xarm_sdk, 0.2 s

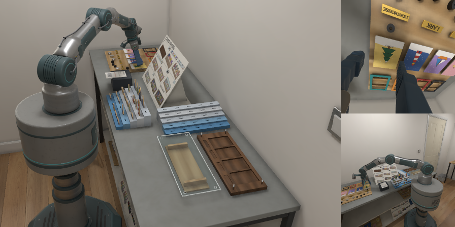R 397 735 65, 21 22 -95, -13 97 19, 76. Base. Camera 317 -1439 974, 12 85 -52, 99 -12 3
arm.set_servo_cartesian([397.1, 735.4, 64.6, 168.7, 13.4, -174.9])
arm.set_gripper_position(713)
base.move(0.0, 0.0, 0.0)

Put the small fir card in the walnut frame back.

arm.set_servo_cartesian([397.9, 733.9, 64.6, 168.8, 13.5, -174.9])
